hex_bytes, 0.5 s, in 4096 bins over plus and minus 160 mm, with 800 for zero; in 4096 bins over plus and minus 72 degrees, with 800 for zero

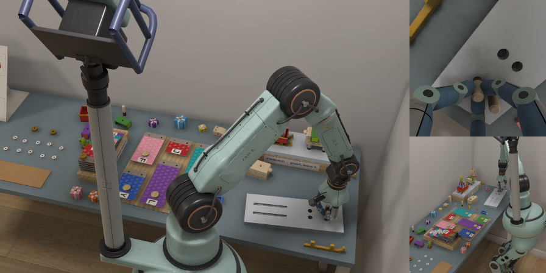R 391 1307 986, -1 100 0, -4 0 100, 7, tips 0 -12 145, 10 6 146, -9 5 145. Base. Camera 1354, 0 70 72, 100 1 0

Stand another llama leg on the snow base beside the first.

800800800800800800E3D80067E8E29DE91797162991696E800800800
